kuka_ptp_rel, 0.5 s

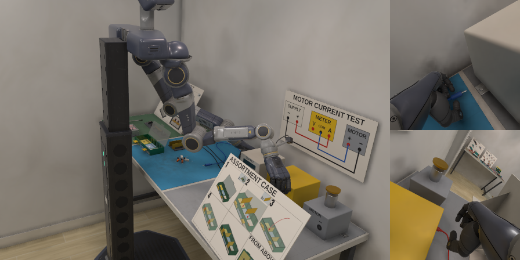R joints 19 21 25 83 -35 -76 50, 393 -551 105, 4 0 -100, -6 -100 0, 13, tips 17 27 106, 17 67 107, 7 44 74, -10 40 66, -21 39 60. L joints -28 34 -28 43 -12 -42 68, 529 -141 -4, 0 -24 -97, -100 1 0, 12, tips 17 -28 106, 17 -67 108, 6 -44 74, -10 -40 66, -21 -39 59. Torso joints 698. Base. Camera -425 -1477 811, 40 84 -36, 91 -42 4

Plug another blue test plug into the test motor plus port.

R: PTP_REL {A1 0.01, A2 0.07, A3 -0.01, A4 -0.12, A5 -0.04, A6 0.02, A7 0.02}
R: GRIP(13.3)
L: PTP_REL {A1 -0.11, A2 0.11, A3 0.00, A4 -0.36, A5 -0.03, A6 0.20, A7 0.14}
L: GRIP(5.8)
L: SET_thumb({thumb_x -0.1, thumb_y -4.3, thumb_z -0.1})
L: SET_index({index_x 0.1, index_y 4.7, index_z -0.5})
